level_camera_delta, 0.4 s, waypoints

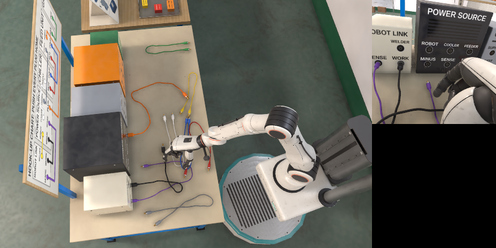R -14 1592 431, -26 88 -41, -94 -13 32, 54, tips 21 14 177, 22 118 178, 9 61 106, -14 57 94, -30 55 85. Base. Camera 1683, 2 93 38, 100 -3 0

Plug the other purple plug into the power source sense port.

R518528504500485502501t500500500i500500501m500500500r500500500l500500500 B500500500
